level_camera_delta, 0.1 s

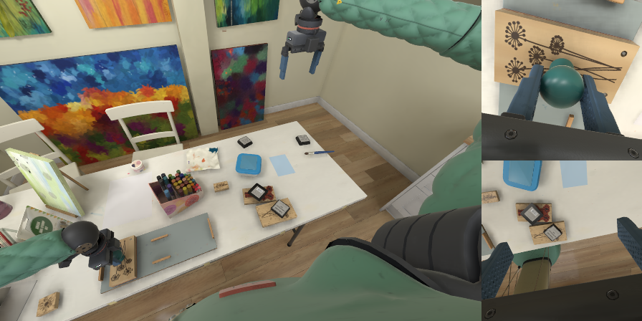R 199 283 649, 0 100 0, 94 0 35, 110. L -457 747 177, 0 100 0, -37 0 93, 39. Base. Camera 832, 0 76 65, 100 0 0

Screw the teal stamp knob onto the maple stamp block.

R500500500500500500500 L500506500500500500490 B500500500
